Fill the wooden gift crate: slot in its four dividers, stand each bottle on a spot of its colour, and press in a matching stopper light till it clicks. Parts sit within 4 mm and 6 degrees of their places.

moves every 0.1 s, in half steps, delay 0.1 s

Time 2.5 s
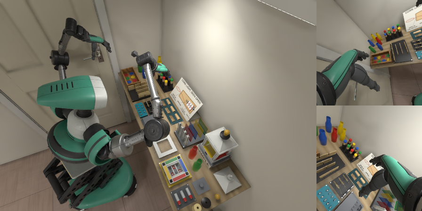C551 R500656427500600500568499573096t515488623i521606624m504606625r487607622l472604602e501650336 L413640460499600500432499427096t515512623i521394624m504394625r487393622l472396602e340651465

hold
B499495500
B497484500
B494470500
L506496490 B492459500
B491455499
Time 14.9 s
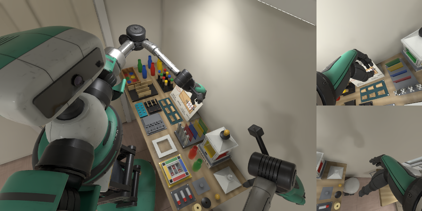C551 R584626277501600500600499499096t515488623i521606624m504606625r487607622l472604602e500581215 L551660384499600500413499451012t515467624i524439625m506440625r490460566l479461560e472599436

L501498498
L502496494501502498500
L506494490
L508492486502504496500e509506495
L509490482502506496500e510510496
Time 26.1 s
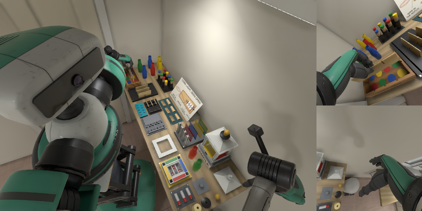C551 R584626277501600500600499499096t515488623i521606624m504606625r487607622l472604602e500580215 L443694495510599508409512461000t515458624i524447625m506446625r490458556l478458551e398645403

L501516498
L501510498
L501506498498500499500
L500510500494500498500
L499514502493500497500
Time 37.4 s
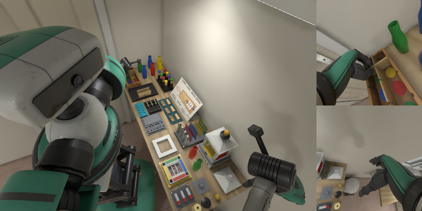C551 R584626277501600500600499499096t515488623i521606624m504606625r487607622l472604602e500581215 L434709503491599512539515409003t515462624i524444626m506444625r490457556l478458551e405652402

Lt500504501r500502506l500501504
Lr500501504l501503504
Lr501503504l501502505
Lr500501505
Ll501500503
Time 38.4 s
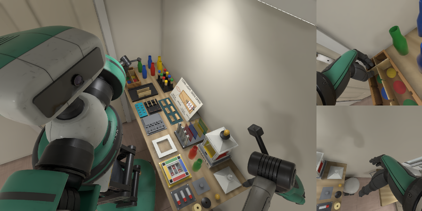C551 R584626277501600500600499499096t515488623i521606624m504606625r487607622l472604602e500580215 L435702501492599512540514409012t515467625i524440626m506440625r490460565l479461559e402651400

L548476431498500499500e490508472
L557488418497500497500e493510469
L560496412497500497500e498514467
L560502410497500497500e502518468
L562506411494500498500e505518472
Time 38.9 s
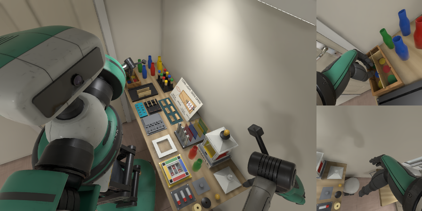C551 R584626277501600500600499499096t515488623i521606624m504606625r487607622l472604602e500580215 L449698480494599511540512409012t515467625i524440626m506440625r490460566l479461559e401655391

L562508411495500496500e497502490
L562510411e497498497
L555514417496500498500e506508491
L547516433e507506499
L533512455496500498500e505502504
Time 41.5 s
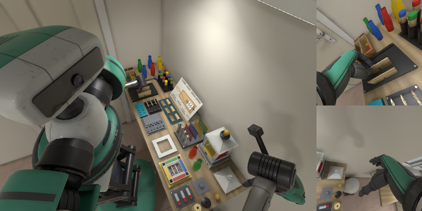C551 R584626277501600500600499499096t515488623i521606624m504606625r487607622l472604602e500580215 L467704452498600507540508409000t515458624i524447625m507447624r490460563l479461556e401657388

L485444520499500502500i492528484
L474450537501500503500r500500497l500500498
L463460554500498504500l500500498
L453470567500498504500
L446480575502500505500r500499498l500499498e486476523
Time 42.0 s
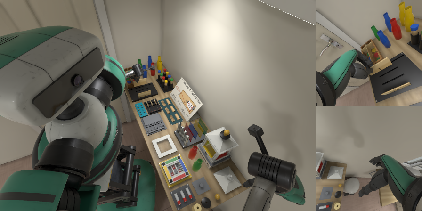C551 R584626277501600500600499499096t515488623i521606624m504606625r487607622l472604602e500580215 L459692464495600507540509409000t515458624i524447626m506446625r490460559l479460553e399653392

L442486578501500507500
L443488581501500507500
L443494581502500505500r500499499l500499499
L445500577502500505500
L453506563502500505500e500484522
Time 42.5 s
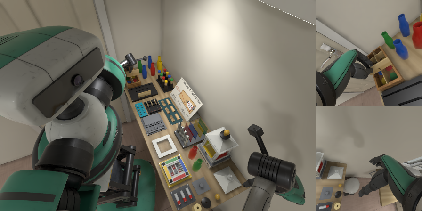C551 R584626277501600500600499499096t515488623i521606624m504606625r487607622l472604602e500581215 L444690486489599508540511409000t515458624i524447626m506446625r490459557l478459551e398648399

L466508547i492529483r499499499e499486519
L481506525
L494502509502500501500
hold
hold
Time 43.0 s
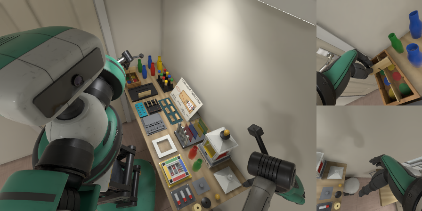C551 R584626277501600500600499499096t515488623i521606624m504606625r487607622l472604602e500581215 L439691493488599509539513409000t515458624i524447626m506447625r490458556l478458551e398646401

hold
hold
hold
L501508498
L501516498499498497500
L501518498
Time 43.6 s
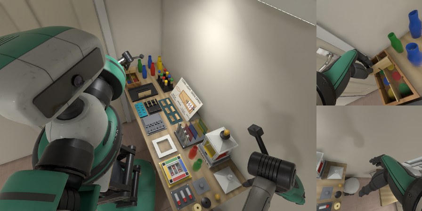C551 R584626277501600500600499499096t515488623i521606624m504606625r487607622l472604602e500581215 L439693493488599508540512409000t515458624i524447626m506447625r490458556l478458551e398647401

L501518498498500499500
L500518500
L500518500
L502512501501500498500
L502506501502500496500
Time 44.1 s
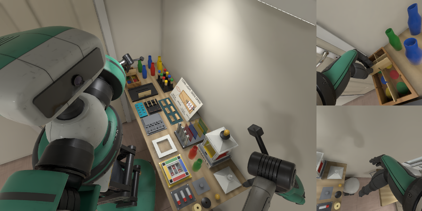C551 R584626277501600500600499499096t515488623i521606624m504606625r487607622l472604602e500581215 L439697492489599508540511409000t515458624i524447626m506447625r490458556l478458551e399648400

L496510498504500491500
L491514496507500488500
L493510497506500491500
hold
hold
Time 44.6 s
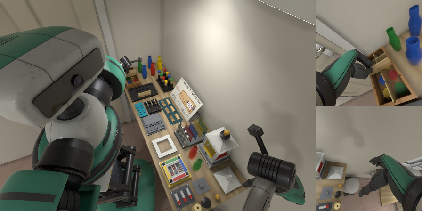C551 R584626277501600500600499499096t515488623i521606624m504606625r487607622l472604602e500581215 L439700492496599511541512409000t515458624i524447626m506447625r490458556l478458551e398650396

hold
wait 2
L500520500
L500538500499500497500
L500540500
L500532500t507462477i494523488m498519489r500499499e503502499
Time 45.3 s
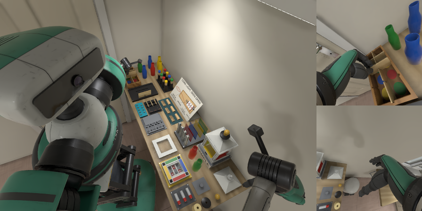C551 R584626277501600500600499499096t515488623i521606624m504606625r487607622l472604602e500581215 L439705492497599511541511409000t515458624i524447626m506446625r490458556l478458551e400652396

L500520500t502486495i498508497m499507497r500499500
Lt500501500i500499500m500499500r500501500
Lt500501500i500499500r500501500
Lt500501500i500498500m500498500
L500502500t500501499i500498499m500498499
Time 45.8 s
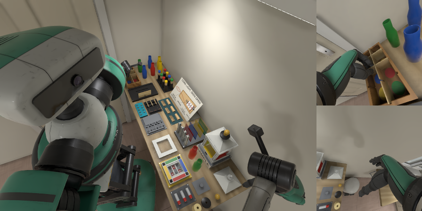C551 R584626277501600500600499499096t515488623i521606624m504606625r487607622l472604602e500581215 L439708492497599511541511409001t515461624i524445626m506445625r490458556l478458551e400651396

Lt500506499i500495499m500495499r500500501l500501501
Lt500507500i500494500m500493500r500501504
Li500496500m500495501l501502505
L500496500t500502501m500499501r500501507l501501504
L502478496i500501500l501502504
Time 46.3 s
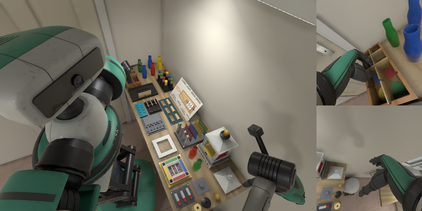C551 R584626277501600500600499499096t515488623i521606624m504606625r487607622l472604602e500581215 L439709492497599511541511409014t514467624i524439625m506438625r490459559l478460553e400652396

L506462491m500502500r500500504l501501503
L514460477r500500502
L524464462r500500502l500500502
L538474444
L551484428497502501500e496506479
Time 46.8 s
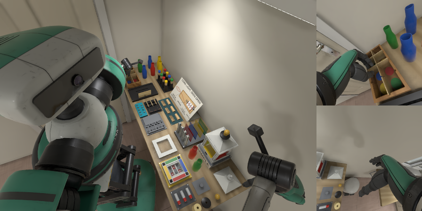C551 R584626277501600500600499499096t515488623i521606624m504606625r487607622l472604602e500580215 L443700486497599511541511409013t515467625i524440625m506440625r490460566l479462558e398652392

L557494419496502500500l500499501e499510480
L560500416e506514479
L561506415e511518479
L560506416498500499500e504506495
L558510416496500500500e503500510
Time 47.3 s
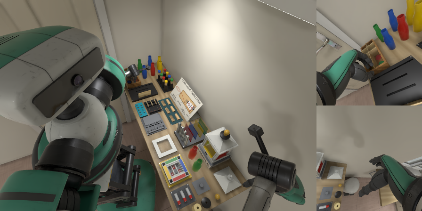C551 R584626277501600500600499499096t515488623i521606624m504606625r487607622l472604602e500581215 L458699463497600510540510409013t515467625i524440625m506440625r490460566l478461559e399654388

L557510418e510508506
L549510432496502498500e518514499
L536512448
L520508472
hold
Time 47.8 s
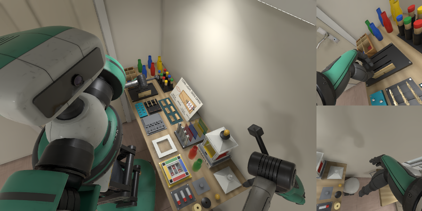C551 R584626277501600500600499499096t515488623i521606624m504606625r487607622l472604602e500580215 L470701446498600508540508409013t515467625i524440625m506440625r490460566l478461560e401657388

hold
hold
hold
hold
hold
L498514499499498502500
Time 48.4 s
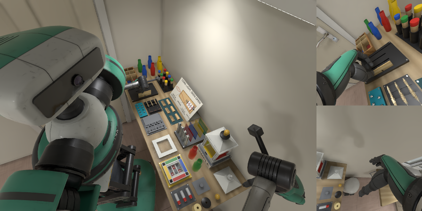C551 R584626277501600500600499499096t515488623i521606624m504606625r487607622l472604602e500581215 L471702445498600507540507408013t515467625i524440625m506440625r490460566l478461560e402657387

L497526501
L499530502
L500526500t500497500i500503500m500503500
L498516499t500494500i500505500m500505500
L498506499i500505500
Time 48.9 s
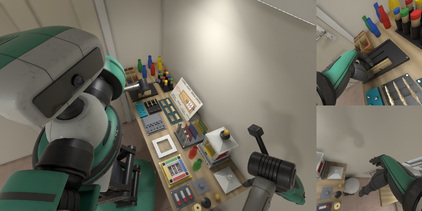C551 R584626277501600500600499499096t515488623i521606624m504606625r487607622l472604602e500581215 L471708445497600507540507409010t515466625i524441626m506441625r490460566l478461560e403658386

Lt500494500i500506500m500505500
L500500500t500495500i500506500m500505500
Lt500499500i499504500m500503500
Lt503479491i497510495m499508495r500500499l501500499
L500496500t506460477i495518490m498517489r500500497l501500497
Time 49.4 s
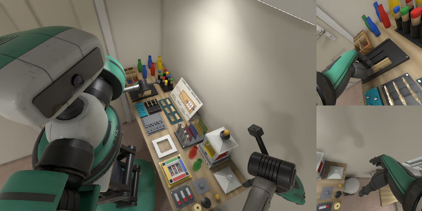C551 R584626277501600500600499499096t515488623i521606624m504606625r487607622l472604602e500580215 L471708445497600507540507409001t514462625i525447626m506446626r490460566l478461560e403658386

L500474500t509449462i493525484m498523483e498494510
L497450503t509452465r500500497
L490442515499500502500i495528484m497524483r500500497l500500498
L480444528i494527484m498525483l501500498
L465452548500500504500r500500497l501499498
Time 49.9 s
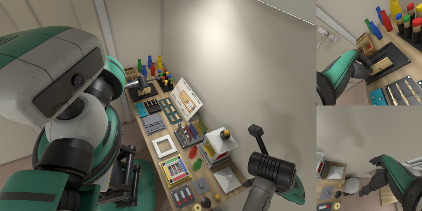C551 R584626277501600500600499499096t515488623i521606624m504606625r487607622l472604602e500580215 L469698447496600506540507409000t515458624i524447625m506447625r490460562l479461556e401656389

L451462567502500505500i493527485r500500497l500499498e482476518
L442474578502500505500e479474520
L439480585502500505500r500499497l500500498e484476519
L436488588501500507500e488478519
L437492585501500507500i493527484l500499498e491480518
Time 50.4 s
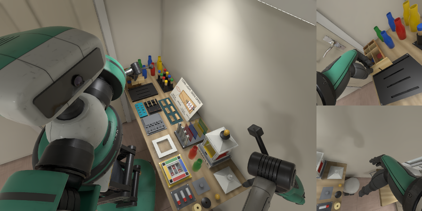C551 R584626277501600500600499499096t515488623i521606624m504606625r487607622l472604602e500581215 L455690467492599507540510409000t515458624i524447626m506447625r490460558l479460553e397650394

L447500571502500505500e493484517
L460508555503500503500r500499499
L477508530
L493502508
Lr499498499
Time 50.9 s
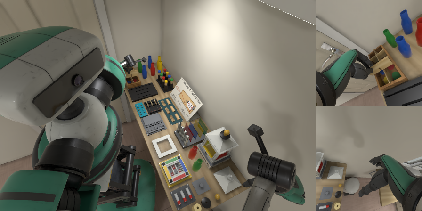C551 R584626277501600500600499499096t515488623i521606624m504606625r487607622l472604602e500581215 L444691482488599508539512409000t515458624i524447625m506447625r490459557l478459551e396648397

hold
hold
hold
hold
L500508500501500503500
L500516500
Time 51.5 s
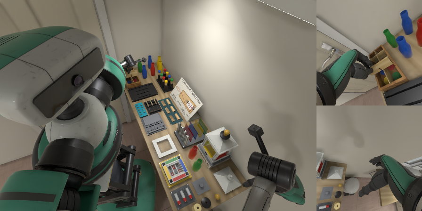C551 R584626277501600500600499499096t515488623i521606624m504606625r487607622l472604602e500581215 L444691482488599509539513409000t515458624i524447625m506447625r490457556l478459551e396648397

L503520499501500503500
L501520498
L500518500
L500518500t508454466
L502512501
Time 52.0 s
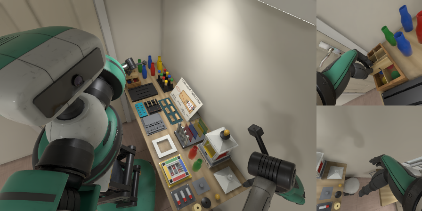C551 R584626277501600500600499499096t515488623i521606624m504606625r487607622l472604602e500581215 L444697482486599509539514409000t515458624i524447625m506447625r490457556l478459551e397649396

L500506500502500496500
L496508498504500491500
L493514497505500487500
L493510497504500491500
hold
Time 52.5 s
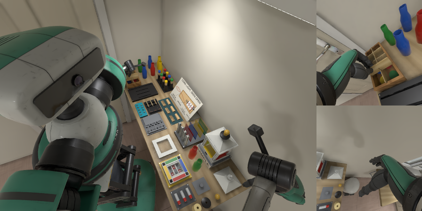C551 R584626277501600500600499499096t515488623i521606624m504606625r487607622l472604602e500581215 L444700481492599511540514409000t515458623i524447625m506447625r490457556l478459551e396650393

hold
hold
hold
hold
L500520500501500498500e500500500
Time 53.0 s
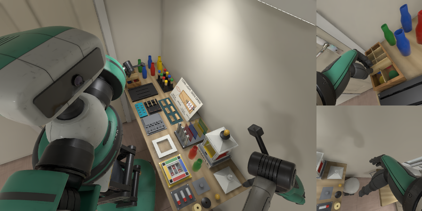C551 R584626277501600500600499499096t515488623i521606624m504606625r487607622l472604602e500581215 L443700481493599512540514409000t515458623i524447625m506447625r490457556l478459551e396650392

L500538500t507454467e505504498
L500540500e508508497
L501532498502500501500t505463478i495521489m498520488e508508497
L500520500t501486495i498507497m500507497
Lt500501500i500499500m500499500
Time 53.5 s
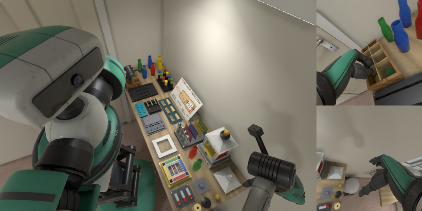C551 R584626277501600500600499499096t515488623i521606624m504606625r487607622l472604602e500580215 L443708481494599513540515410000t515459624i523446626m507446625r490457556l478459551e397652391

Lt500501500i500499500
L500502500t500501500i500498500m499498500
Lt500501499i500498499m499498499
Lt500506499i500495499m500495499r500501501l500501501
Lt501507500i500494500m500494500r500501502l500501504
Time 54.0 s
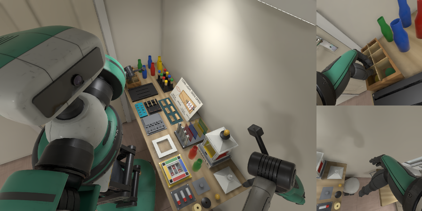C551 R584626277501600500600499499096t515488623i521606624m504606625r487607622l472604602e500580215 L444709481494599513540514410004t514462623i523443625m506443625r490457556l478459551e398652391

Li500496501m501496501r500502506l500501503
L500494500t500502501m500499501r500501504l501501506
L503472503i500501500r500501507l501501504
L508446507498502499500m500501500l501501504
L523432518496506498500t500499500r500501503
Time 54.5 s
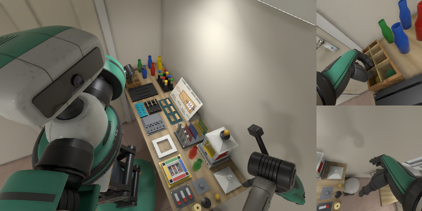C551 R584626277501600500600499499096t515488623i521606624m504606625r487607622l472604602e500580215 L444705482494599513540514410013t515467624i523439626m506439626r490459563l478461558e397651391

L539428531494510498500t500502500i500497500m500497500r500500502e510482549
L557434547492516499500t500508500i500491500m500492500l500500501e522480567
L567446558490520498500t500509500i500490500m500491500e538480576
L578460564489520495500i500493500m500493500e550482579
L579472565489520495500
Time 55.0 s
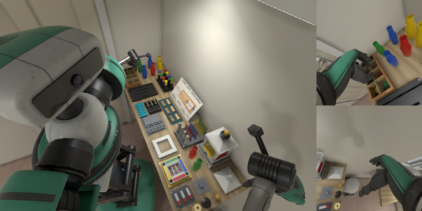C551 R584626277501600500600499499096t515488623i521606624m504606625r487607622l472604602e500580215 L458688493497600506528507404028t515474624i523431625m506432625r490460566l478461560e402647405

L566490555491518496500
L551502540493514497500
L528506522497508497500
L508502507501504498500
hold
